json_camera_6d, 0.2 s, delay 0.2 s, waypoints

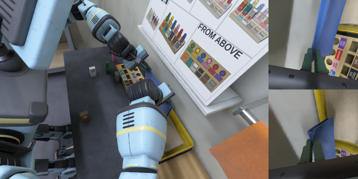R 138 47 583, 55 19 82, -72 60 35, 7. L 67 -102 697, 64 42 65, -73 60 33, 8. Base. Camera 1440, 9 -64 -77
{"right": {"position": [0.138, 0.047, 0.583], "rotation": [0.426, 0.778, -0.463, -0.721, 0.600, 0.345], "gripper": 0.007}, "left": {"position": [0.067, -0.102, 0.697], "rotation": [0.254, 0.678, -0.689, -0.726, 0.605, 0.327], "gripper": 0.008}, "base": [0.000, 0.000, 0.000]}

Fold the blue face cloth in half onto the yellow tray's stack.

{"right": {"position": [0.150, 0.070, 0.564], "rotation": [0.425, 0.778, -0.463, -0.722, 0.600, 0.344], "gripper": 0.004}, "left": {"position": [0.080, -0.079, 0.678], "rotation": [0.254, 0.684, -0.684, -0.727, 0.601, 0.331], "gripper": 0.008}, "base": [0.000, 0.000, 0.000]}
